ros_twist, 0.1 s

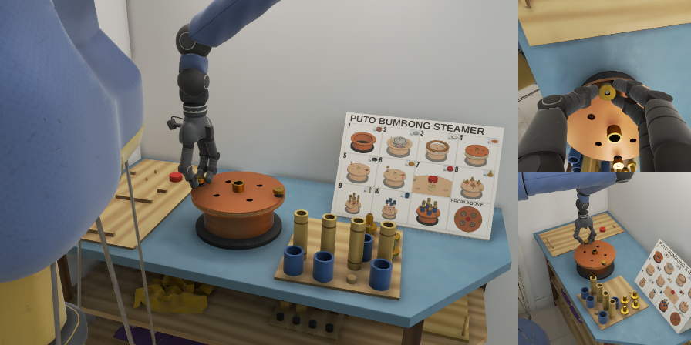R 602 -170 136, 0 -1 -100, 92 -39 0, 22, tips 0 -21 177, 15 23 178, -15 23 178. Base. Camera -616 -450 696, 91 9 -40, 10 -100 0

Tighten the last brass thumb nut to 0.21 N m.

twist: {linear: {x: 0.009, y: -0.004, z: 0.000}, angular: {x: -0.06, y: -0.05, z: -1.55}}
gripper: {position: 0.004}
thumb: {thumb_x: 0.000, thumb_y: 0.052, thumb_z: -0.020}
index: {index_x: 0.000, index_y: -0.033, index_z: -0.010}
middle: {middle_x: 0.000, middle_y: -0.039, middle_z: -0.010}
cmd_vel: {linear: {x: 0.000, y: 0.000}, angular: {z: 0.00}}
